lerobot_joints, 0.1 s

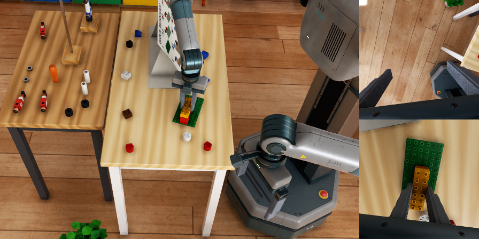R joints 77 42 -107 112 -110 71 -152, 514 -205 66, 0 0 -100, -73 68 0, 30. L joints 106 52 -95 90 100 -98 39, 633 370 404, 0 0 -100, 0 -100 0, 128. Torso joints 761. Base. Camera 1077 725 1365, -31 -53 -79, -89 44 5
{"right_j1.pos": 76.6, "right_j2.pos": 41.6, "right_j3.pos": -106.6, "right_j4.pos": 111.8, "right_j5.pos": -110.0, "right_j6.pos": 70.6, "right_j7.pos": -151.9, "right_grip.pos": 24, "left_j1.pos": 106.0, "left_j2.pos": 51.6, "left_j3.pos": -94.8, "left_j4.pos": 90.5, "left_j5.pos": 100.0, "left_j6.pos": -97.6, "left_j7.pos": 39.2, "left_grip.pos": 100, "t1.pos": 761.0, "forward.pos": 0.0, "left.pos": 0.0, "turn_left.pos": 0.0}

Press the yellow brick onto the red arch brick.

{"right_j1.pos": 75.3, "right_j2.pos": 41.1, "right_j3.pos": -107.0, "right_j4.pos": 110.3, "right_j5.pos": -111.0, "right_j6.pos": 69.5, "right_j7.pos": -152.4, "right_grip.pos": 0, "left_j1.pos": 105.9, "left_j2.pos": 51.2, "left_j3.pos": -94.9, "left_j4.pos": 89.9, "left_j5.pos": 100.0, "left_j6.pos": -97.6, "left_j7.pos": 38.9, "left_grip.pos": 100, "t1.pos": 760.2, "forward.pos": -0.1, "left.pos": 0.0, "turn_left.pos": 0.0}
